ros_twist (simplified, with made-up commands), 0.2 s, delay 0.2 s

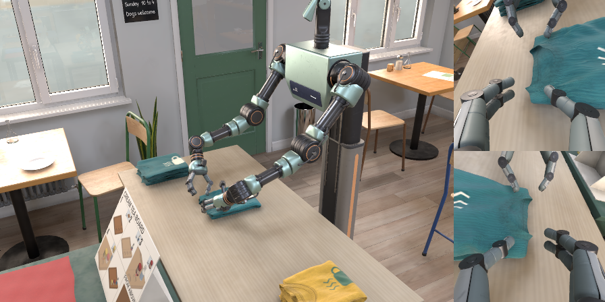R 622 -73 53, 24 71 -67, 95 -2 32, 48, tips 0 -33 145, 12 32 147, -12 32 146. L 630 71 51, 22 -71 -67, -95 2 -32, 48, tips 0 33 145, 12 -32 147, -12 -32 147. Base. Camera 1190 1457 1035, -38 -82 -43, -90 43 -4

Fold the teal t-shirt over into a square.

right_twist: {linear: {x: 0.038, y: 0.000, z: 0.007}, angular: {x: 0.00, y: -0.17, z: 0.00}}
right_gripper: {position: 0.051}
right_thumb: {thumb_x: 0.000, thumb_y: -0.005, thumb_z: 0.000}
right_index: {index_x: 0.000, index_y: 0.000, index_z: 0.000}
right_middle: {middle_x: 0.000, middle_y: 0.007, middle_z: 0.000}
left_twist: {linear: {x: 0.037, y: -0.001, z: 0.005}, angular: {x: -0.01, y: -0.18, z: -0.01}}
left_gripper: {position: 0.052}
left_thumb: {thumb_x: 0.000, thumb_y: 0.000, thumb_z: 0.000}
left_index: {index_x: 0.000, index_y: -0.005, index_z: 0.000}
left_middle: {middle_x: 0.000, middle_y: -0.005, middle_z: 0.000}
cmd_vel: {linear: {x: 0.000, y: 0.000}, angular: {z: 0.00}}
